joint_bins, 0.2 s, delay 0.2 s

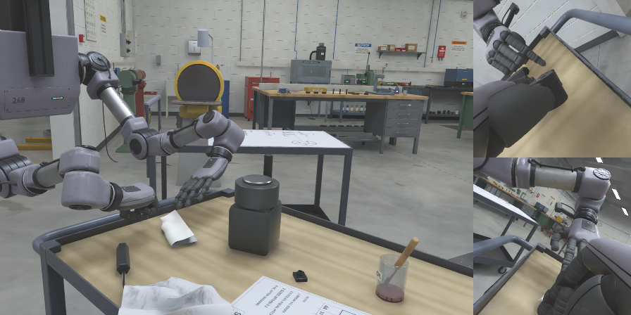R joints 34 -7 77 60 -97 -63, 560 -7 879, -6 48 -87, 10 87 48, 0, tips 21 44 80, 20 47 124, 5 43 75, -11 40 66, -27 38 60. L joints 41 3 74 46 -104 -86, 612 171 872, 19 -9 -98, 11 99 -6, 42, tips 55 -92 68, 30 -143 97, 5 -153 102, -20 -145 97, -44 -122 85. Torso joints 409. Base. Camera 1282 -643 1267, -56 80 -23, 81 58 3

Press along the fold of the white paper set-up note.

128 128 128 128 128 128 0 128 128 128 128 128 128 128 128 128 128 128 128 128 128 128 128 129 128 130 130 128 113 127 129 128 128 128 128 128 128 128 128 128 128 128 128 128 128 128 128 128
